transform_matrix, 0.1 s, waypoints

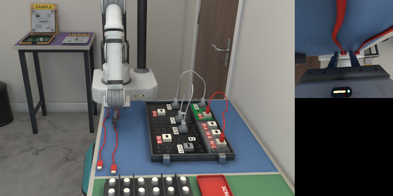R 340 -3 835, -82 5 -57, -5 -100 0, 35. Base. Camera 1543 -25 1460, -89 12 -44, 12 99 2
matrix: 0.573 -0.055 -0.817 0.340 -0.030 -0.999 0.045 -0.003 -0.819 -0.001 -0.574 0.835; gripper: 0.035
base: 0.000 0.000 0.000

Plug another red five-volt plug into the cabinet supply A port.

matrix: 0.575 -0.045 -0.817 0.340 -0.024 -0.999 0.038 -0.003 -0.818 -0.003 -0.576 0.835; gripper: 0.000
base: -0.001 0.000 0.000
